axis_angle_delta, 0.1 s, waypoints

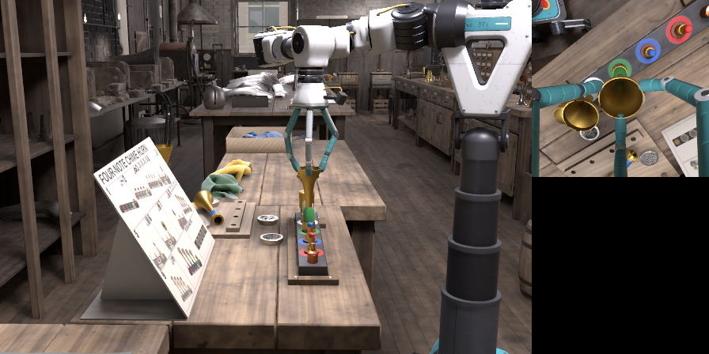R 422 -325 189, 1 0 -100, 79 -61 1, 49, tips 0 -31 198, 28 16 199, -26 16 199. Base. Camera 1663 237 471, -86 -47 -22, -48 88 -1

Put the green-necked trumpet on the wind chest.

position: 0.0 0.2 -0.1; rotation: 0.00 0.00 -1.00 58.6; gripper: 3.5; thumb: 0.0 1.9 -0.5; index: -2.7 -1.6 -0.8; middle: 2.4 -1.6 -0.8
base: 0.0 0.0 0.0
